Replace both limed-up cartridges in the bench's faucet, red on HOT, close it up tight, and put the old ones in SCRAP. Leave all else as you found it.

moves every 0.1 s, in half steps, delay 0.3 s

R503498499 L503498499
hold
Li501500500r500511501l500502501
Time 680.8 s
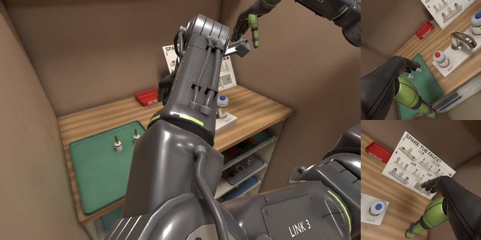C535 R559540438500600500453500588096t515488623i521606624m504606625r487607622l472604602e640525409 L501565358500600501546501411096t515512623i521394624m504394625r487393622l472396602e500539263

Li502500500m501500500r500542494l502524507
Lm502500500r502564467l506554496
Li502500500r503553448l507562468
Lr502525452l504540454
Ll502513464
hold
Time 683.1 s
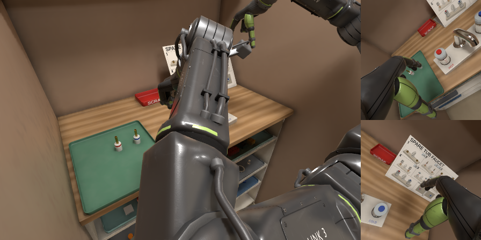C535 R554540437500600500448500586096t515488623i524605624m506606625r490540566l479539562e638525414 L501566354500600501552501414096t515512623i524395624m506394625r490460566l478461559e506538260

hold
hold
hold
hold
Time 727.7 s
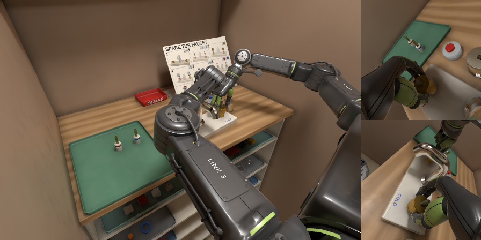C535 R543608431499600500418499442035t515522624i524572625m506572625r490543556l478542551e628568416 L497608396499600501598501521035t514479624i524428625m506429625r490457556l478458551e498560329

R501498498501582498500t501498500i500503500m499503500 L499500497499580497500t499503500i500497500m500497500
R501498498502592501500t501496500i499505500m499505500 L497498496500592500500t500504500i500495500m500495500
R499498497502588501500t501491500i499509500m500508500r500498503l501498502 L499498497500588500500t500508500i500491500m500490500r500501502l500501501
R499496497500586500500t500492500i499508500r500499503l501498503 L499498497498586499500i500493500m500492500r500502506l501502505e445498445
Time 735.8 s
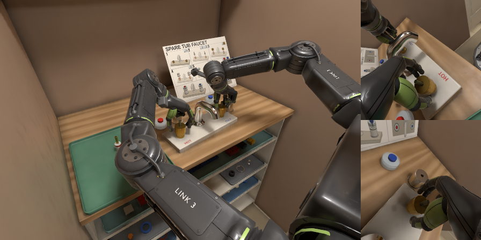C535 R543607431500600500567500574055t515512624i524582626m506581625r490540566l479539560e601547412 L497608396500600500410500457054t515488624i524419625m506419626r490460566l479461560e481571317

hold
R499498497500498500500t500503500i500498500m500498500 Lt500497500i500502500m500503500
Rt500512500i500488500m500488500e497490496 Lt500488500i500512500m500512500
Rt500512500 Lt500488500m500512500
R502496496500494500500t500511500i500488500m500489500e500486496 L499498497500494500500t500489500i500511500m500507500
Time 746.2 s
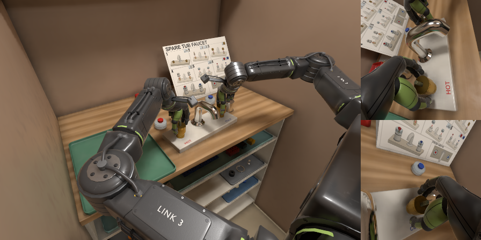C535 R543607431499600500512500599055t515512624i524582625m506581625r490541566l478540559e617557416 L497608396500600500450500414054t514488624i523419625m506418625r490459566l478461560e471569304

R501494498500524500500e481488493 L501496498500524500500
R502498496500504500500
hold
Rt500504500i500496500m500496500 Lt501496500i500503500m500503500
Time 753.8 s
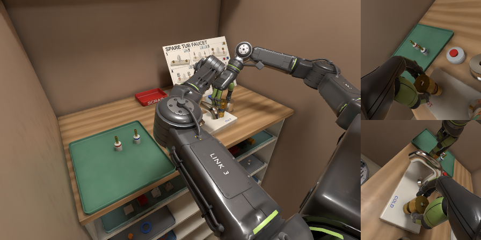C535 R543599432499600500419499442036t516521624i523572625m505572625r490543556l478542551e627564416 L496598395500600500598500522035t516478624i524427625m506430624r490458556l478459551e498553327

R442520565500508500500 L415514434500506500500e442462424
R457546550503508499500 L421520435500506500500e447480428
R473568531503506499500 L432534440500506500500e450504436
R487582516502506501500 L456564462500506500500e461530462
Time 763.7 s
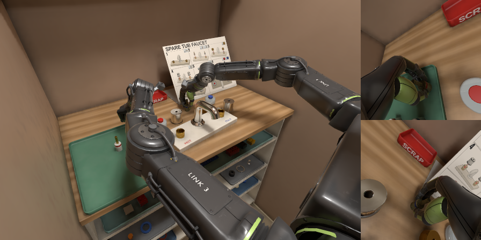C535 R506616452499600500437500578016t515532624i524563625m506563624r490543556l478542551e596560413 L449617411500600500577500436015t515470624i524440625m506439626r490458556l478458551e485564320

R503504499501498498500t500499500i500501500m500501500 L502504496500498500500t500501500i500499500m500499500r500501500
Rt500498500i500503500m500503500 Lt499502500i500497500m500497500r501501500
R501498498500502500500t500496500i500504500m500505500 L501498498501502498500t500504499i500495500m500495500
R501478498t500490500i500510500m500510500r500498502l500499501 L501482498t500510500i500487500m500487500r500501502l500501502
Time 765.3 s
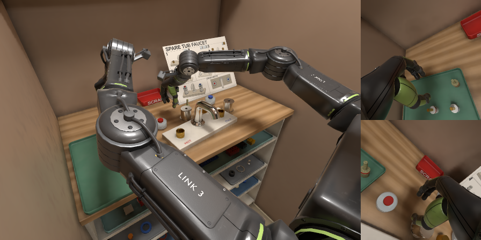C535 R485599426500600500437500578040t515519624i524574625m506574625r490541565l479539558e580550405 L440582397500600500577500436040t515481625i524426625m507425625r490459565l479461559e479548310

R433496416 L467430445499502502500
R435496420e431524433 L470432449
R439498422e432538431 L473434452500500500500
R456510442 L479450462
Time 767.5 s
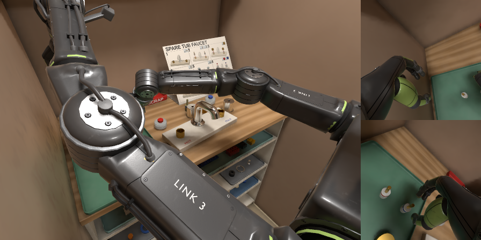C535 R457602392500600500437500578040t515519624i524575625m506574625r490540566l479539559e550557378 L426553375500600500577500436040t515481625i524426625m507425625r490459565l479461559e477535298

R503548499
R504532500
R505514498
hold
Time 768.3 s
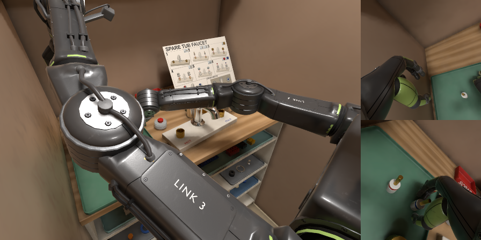C535 R456616391500600500437500578040t515519624i524575625m506574625r490540566l479539559e550567379 L426553375500600500577500436040t515481625i524426625m507425625r490459565l479461559e477535298

Rt500510500i500489500m500488500
Rt500508500i500496500m500495500
Rt500497500i500496500m500496500
R503498499t501501499i500499499m500499499
Rt501506498i499497499m500496498r500501498l500500498
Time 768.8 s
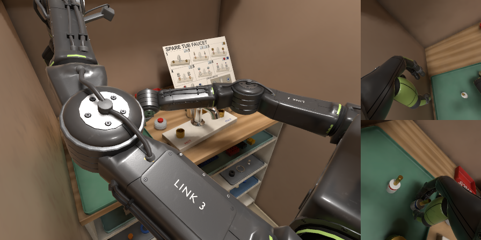C535 R456616391500600500437500578020t515529624i524564625m506563625r490540566l479539559e550567379 L426553375500600500577500436040t515481625i524426625m507425625r490459565l479461559e477535298

Rt502514496i499496498m500496497r500500497l501500497
R504488500t501513497
R504470500t501512497i499494499m500495498r500500497l501501497
R504442502r500500497
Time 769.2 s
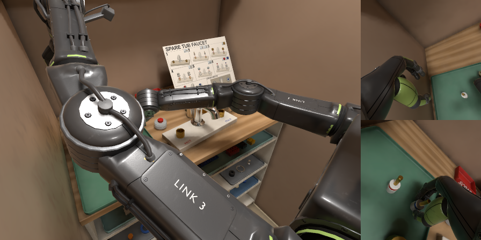C535 R456616391500600500437500578019t515529624i524563625m506561625r490540566l479539559e549567379 L426553375500600500577500436040t515481625i524426625m507425625r490459565l479461559e477535298

R502416501t500511497i499493498m500494498l500500498
R518408509i499492498r500500497l500500498
R544422524e535454538
R566444543i499493498r500501497l500501498
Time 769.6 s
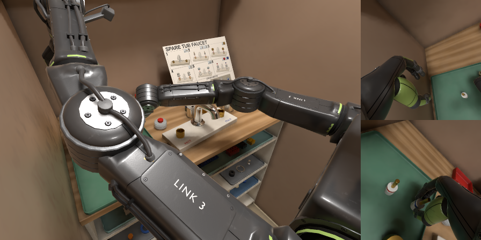C535 R456610391500600500437500578016t516531623i523563625m506561625r490540562l479540555e550564379 L426553376500600500577500436040t515481625i524426625m507425625r490459565l479461559e477535298

R583466553
R590478557
R591482555t501512497m500494498r500501498l500501499
R590482553e583488558
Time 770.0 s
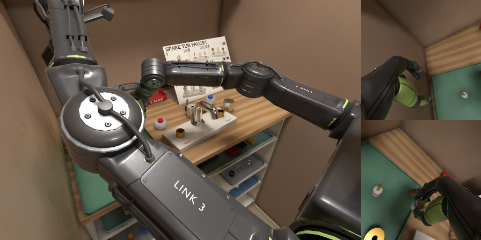C535 R464594396500600500437500578016t515531624i524562625m506561625r490540559l479540553e557554386 L426553375500600500577500436040t515481625i524426625m507425625r490459565l479461559e478535299

R589480554
R589482554i499494498r499501499l500501499
R591486551
R594486550
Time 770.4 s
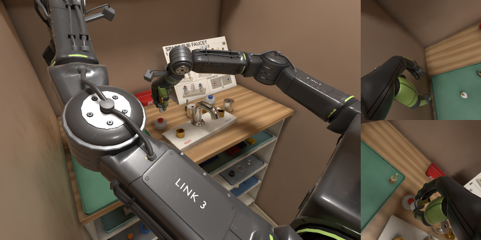C535 R483590409500600500437500578016t515530624i524562625m506561625r490541557l478541552e575552402 L426553376500600500577500436040t515481625i524426625m507425625r490459565l479461559e478535298

R595488546e587502527
R598494541e590504521
R597500534e593510516
R598506528
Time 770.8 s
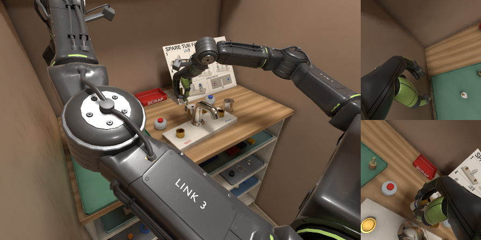C535 R503586421500600500437500578016t515531624i524562625m506561625r490542556l478542551e595552411 L426553376500600500577500436040t515481625i524426625m507425625r490459565l479461559e477535298

R601514518
R596526511
R588538507
R563546503
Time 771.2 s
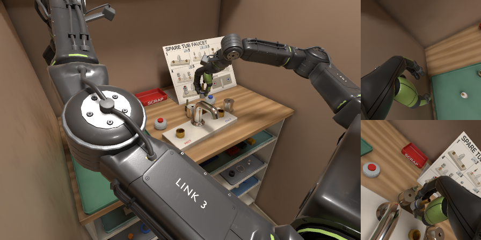C535 R524587429500600500437500578016t515531624i524562625m506561625r490542556l478542551e616554415 L426553376500600500577500436040t515481625i524426625m507425625r490459565l479461559e477535298

R531546500
R505534498
hold
R499500497
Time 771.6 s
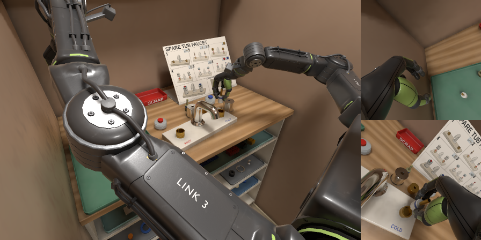C535 R543595431500600500437500578016t515531624i524562625m506561625r490542556l478542551e635561414 L426553376500600500577500436040t515481625i524426625m507425625r490459565l479461559e477535298

hold
hold
hold
R499498497
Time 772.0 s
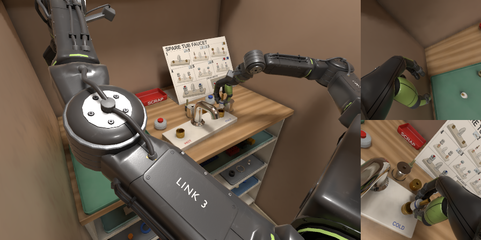C535 R543600432500600500437500578016t515531624i524562625m506561625r490542556l478542551e636563414 L426553376500600500577500436040t515481625i524426625m507425625r490459565l479461559e477535299

R496498495
hold
hold
hold
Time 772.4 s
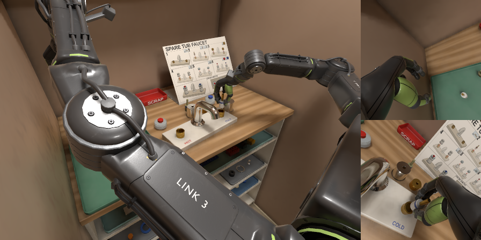C535 R543600432500600500437500578016t515531624i524562625m506561625r490542556l478542551e636562414 L426553376500600500577500436040t515481625i524426625m507425625r490459565l479461559e477535298

R502504496
R502514496
R502518496e503498499
R501518498e503498499
R501516498e500504500
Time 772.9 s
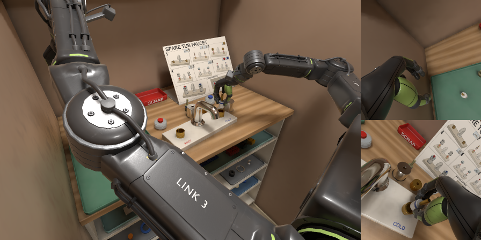C535 R543600431500600500437500578016t515531624i524562625m506561625r490542556l478542551e636563414 L426553376500600500577500436040t515481625i524426625m507425625r490459565l479461559e477535298

R502518496e502510501
R500518496
R499514497
R501508498
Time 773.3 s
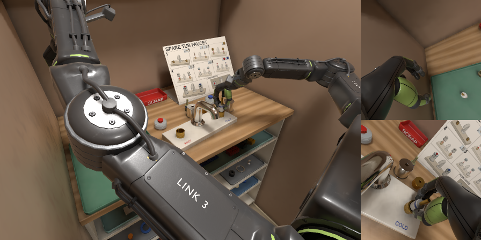C535 R543605431500600500437500578016t515531624i524562625m506561625r490542556l478542551e636563414 L426553376500600500577500436040t515481625i524426625m507425625r490459565l479461559e478536299

hold
hold
R501498498500500500500t502513496m500496499r500501500
hold
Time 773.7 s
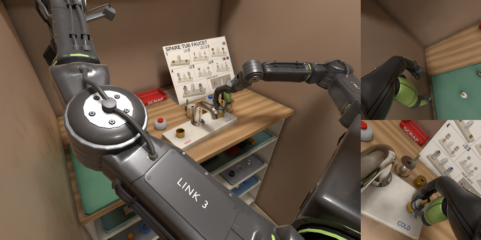C535 R543608431500600500437500578016t515530624i524562625m506561625r490542556l478542551e637565414 L426553376500600500577500436040t515481625i524426625m507425625r490459565l479461559e478535299

hold
hold
R501498498
hold
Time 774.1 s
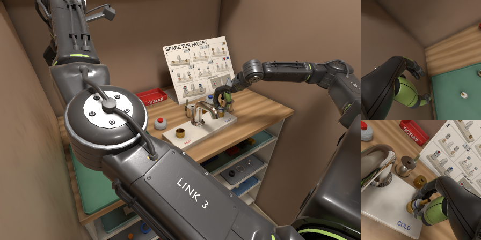C535 R543608431500600500437500578016t515531624i524562625m506561625r490543556l478542551e637565414 L426553376500600500577500436040t515481625i524426625m507425625r490459565l479461559e478535299

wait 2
Rt501512497
R501500498t500506498i500497499m500498499
R501504498500498500500t500499500i500501500m500501500 L502498496500498500500
R502502496t500498500i500503500m500503500
R502498496498502499500t500496500i500505500m500505501 L501500498500500500500
R501486498t500490500i500511500m500514501r500499502l500499502 L506518501500496500500
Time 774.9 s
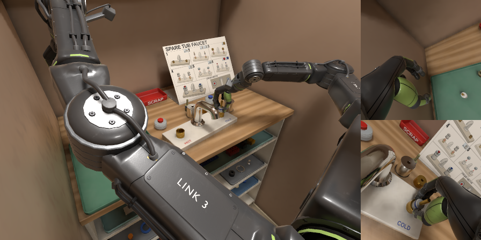C535 R543608431500600500437500578016t515530624i524562625m506561625r490543556l478542551e637565414 L426553376500600500577500436040t515481625i524426625m507425625r490459565l479461559e478535299

R498472499m500515501r500497504l500499503 L514542503500490500500
R497450496502496501500t500494500m500510500r500498506l501498506 L522566505500480500500
R499436497502492501500m500502500r500499504l501499503 L528582507500470500500
R499440502500484500500l501498504 L529586508500464500500
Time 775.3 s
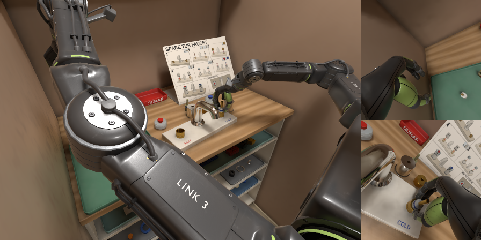C535 R544607431500600499437500578027t515526624i524568625m506566625r490543556l478542551e637564414 L427555376500600500578500438040t515481625i524426625m507425625r490459565l479461559e477536298

R499452506500478500500r500500502l501499503 L529580508500464500500e495520509
R497462510500474500500r500500502 L529578510500464500500e503518517
R495468515500472500500r500500502l500500502 L529580510500464500500
R494472521500472500500r500500502 L529586510500466500500
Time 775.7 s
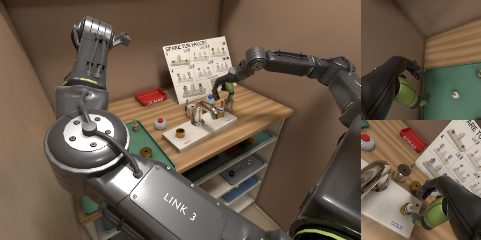C535 R543596431500600500432500573041t515519624i524574625m506575625r490541562l479540556e637561414 L432572378500600500589500455040t515481625i524426625m507425625r490459565l479461559e472542295

R493472523500474500500r500500502 L527586509500468500500
R493478523500478500500 L520570506500478500500
R494482520500484500500 L513550502500488500500
R497488510500492500500 L505524498
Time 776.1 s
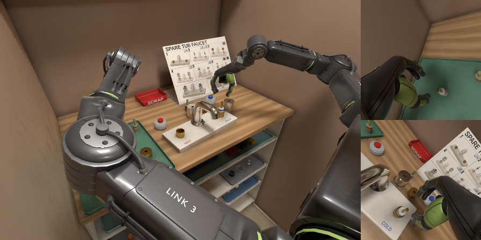C535 R542589435500600500418500558040t515519624i524574625m506575625r490541564l479539559e636560414 L439591381500600500598500480040t515481625i524426625m507425625r490459565l479461559e472548299

hold
hold
hold
L499498497
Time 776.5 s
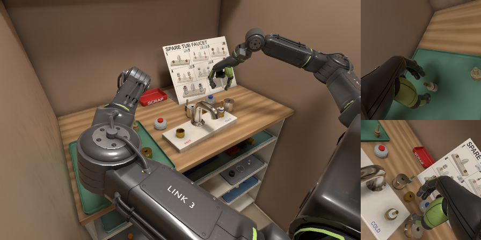C535 R541585440500600499412500547040t515519624i524574625m506575625r490541566l478539559e634560414 L442603382500600500600500491040t515481625i524426625m507425625r490459565l479461559e473553303

hold
R499498497 L497498496
L496498495
hold
hold
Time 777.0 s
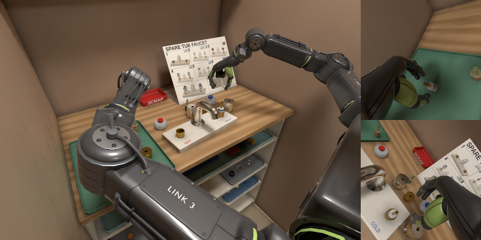C535 R541585440500600500412500547040t515519624i524574625m506575625r490541566l478539559e634560414 L442602382500600500600500491040t515481625i524426625m507425625r490459565l479461559e473553303

L497500496
L489512495e500502500
L483528494
L488546494
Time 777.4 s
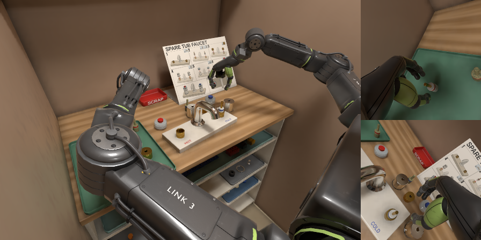C535 R541585440500600500412500548040t515519624i524574625m506575625r490541566l478539559e634560414 L441603382500600500600500491040t515481625i524426625m507425625r490459565l479461559e473553303

L496558495
L499550497
L501534498
L501516498
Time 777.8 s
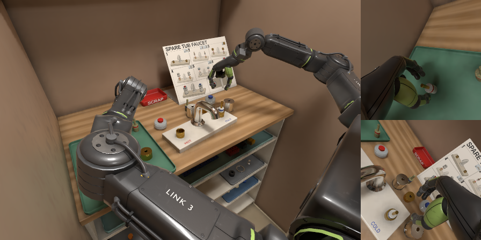C535 R541585440500600500412500548040t515519624i524574625m506575625r490541566l478539559e634560414 L439611382500600500600500491040t515481625i524426625m507425625r490459565l479461559e472556302

hold
hold
hold
hold
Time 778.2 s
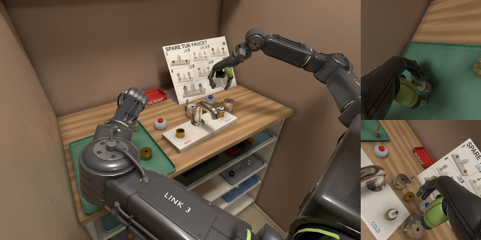C535 R541585440500600500412500548040t515519624i524574625m506575625r490541566l478539559e634560414 L439617382500600500600500491040t515481625i524426625m507425625r490459565l479461559e471560303

hold
L502496496
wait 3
Lt500487500i500512500m500511500
hold
Lt500487500i500513500m500512500
Lt500500499m500505500
Lt500499499i500501500m499500500
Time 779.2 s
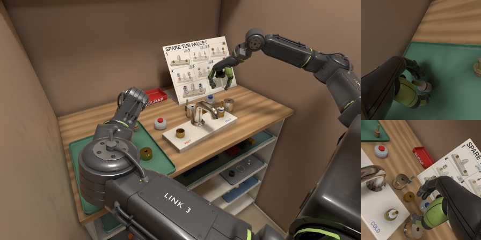C535 R541585440500600500412500548040t515519624i524574625m506575625r490541566l478539559e634560414 L439617382500600500600500491037t515479625i524427626m507427625r490459565l479461559e471560303

Lt501493498i499502499m500501499l500500499
Lt501485496i499503498m500503498r500500497l501500497
Li499505498m500505498
L499488497i499506498
